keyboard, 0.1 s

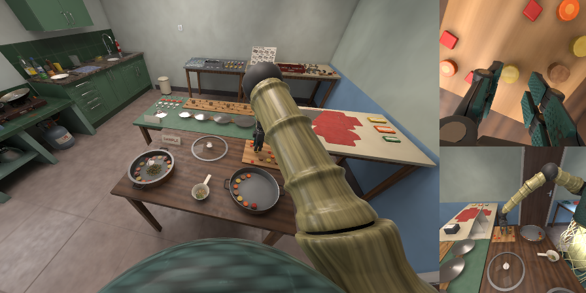R 269 728 757, 0 100 -1, -5 -1 -100, 38. Camera 802, 0 69 72, 100 0 0

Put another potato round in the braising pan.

-
